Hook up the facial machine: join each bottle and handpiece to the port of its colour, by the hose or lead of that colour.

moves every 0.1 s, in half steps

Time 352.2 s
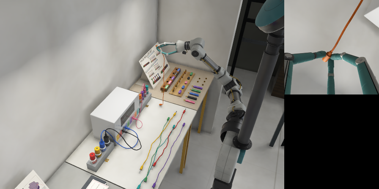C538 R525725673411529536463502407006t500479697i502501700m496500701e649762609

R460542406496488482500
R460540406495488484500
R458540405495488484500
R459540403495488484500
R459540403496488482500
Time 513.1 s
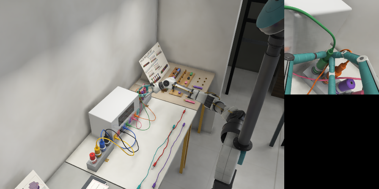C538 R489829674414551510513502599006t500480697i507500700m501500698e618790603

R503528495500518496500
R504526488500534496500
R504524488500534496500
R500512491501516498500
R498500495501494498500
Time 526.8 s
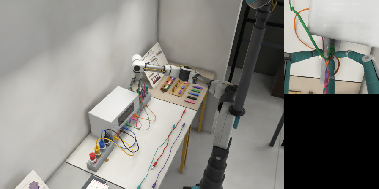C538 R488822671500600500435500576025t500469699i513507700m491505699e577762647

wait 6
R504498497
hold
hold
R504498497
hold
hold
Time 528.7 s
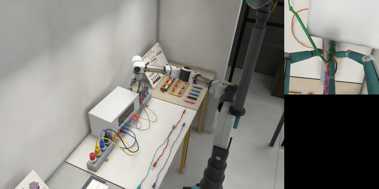C538 R488823671500600500435500576025t500469699i513507700m491505699e577762647

hold
Rt500511500m503498500
Rt500514498
hold
Ri498499499m501499499
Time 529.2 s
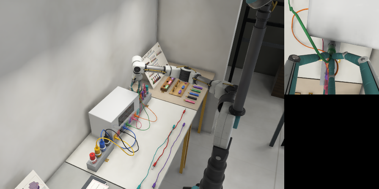C538 R488823671500600500435500576005t500488700i506504700m494504700e577762647

Rt500507499m502498499
Rt500509498i498497498m502497498
Rt500511498i497496498m503496498
Rt500512497i497494498m503495498
Ri496493498m504493498
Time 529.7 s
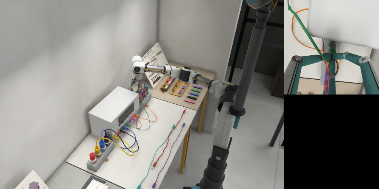C538 R488823671500600500435500576004t500492700i507505700m494505700e577762648

Rt500511495i495491498m504491498
hold
hold
hold
R502502496t500499500i498498499m503499499
R502508496m504498499
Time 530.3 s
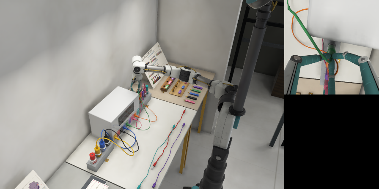C538 R488823671500600500435500576004t500490700i507504700m493504700e577762647

R502512496i496497498m505498499
R502516496t500503499i495496498m506497498e495500497
R502520496t500505498m506497498
R501524498t500508498i494497498m507497498
R501526498
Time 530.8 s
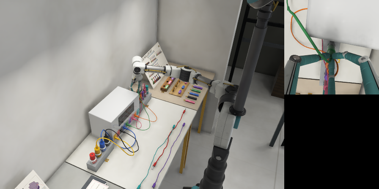C538 R488823671499600500435499576004t500490700i507503699m494504699e577762647

R502528496
Rt500502500i498499501m500499501
Rt500503500i496499501m501498501
R504526497t500504499i495498501m501496501
Rt500505498i494497500m502495500
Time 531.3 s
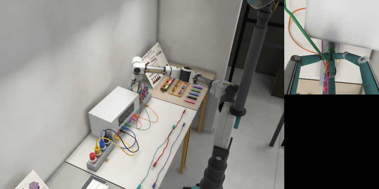C538 R488824671499600500435499576004t500490700i506504700m493504700e577762647

Rt500506498m503494500
Rt500507497i494496498m504494499
R504518497
R504510497
R504502497
R504500497
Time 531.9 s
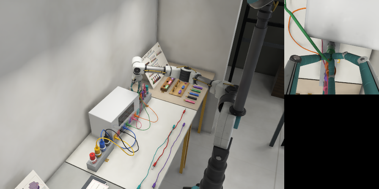C538 R488824671499600500435499576004t500490700i506503700m494504700e577762647

hold
Rt500503500i499500499m502499499
Rt500504500i498499498m503499498
Rt500505500i497499497m503499497
R503500495t500507498i496497496m504497496
Rt500488499i507504498m498501497
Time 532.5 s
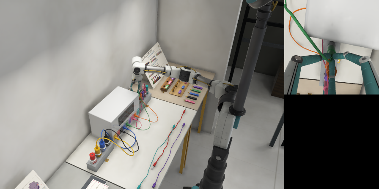C538 R488824671500600500435500576004t500491700i507505699m494505699e577762647

Rt500488498i513507499m495502499
Rt500489497i516508500m491504501
Rt500483500i506503502m495502503
Ri498498502m499500502
Rt500491502i494497501
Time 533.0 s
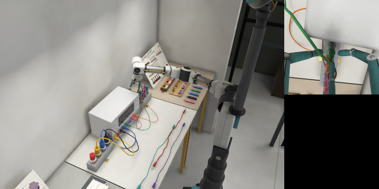C538 R488825671500600500435500576034t500467699i520511699m487508699e577762648

Rt500499501
Rt500501500i498499500
Rm500499500
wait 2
R502476496
R504452497
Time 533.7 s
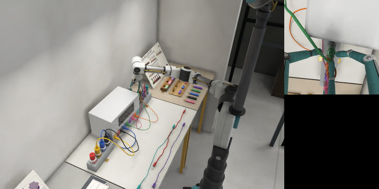C538 R488823671500600500435500576030t500466699i516509699m489506699e577762648

R506420497
R510400494
R520396488503492499500
R530406482507482499500
R536430479511468501500e536480531
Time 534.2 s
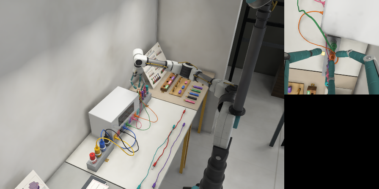C538 R491806670499600502431498572030t500466699i516509699m488506699e579755649

R538450475513458500500e545484534
R541468474515452501500e552480539
R540478472515450501500e554478538
R542486468515450501500
R541490465515450501500
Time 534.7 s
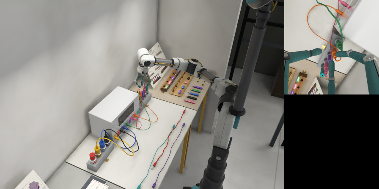C538 R498800666496599512412491546030t500466699i516509699m488506699e589752657

R541494461515450501500
R539496457515448501500
R541500454515448501500
R540500451515450501500
R540504447515450501500
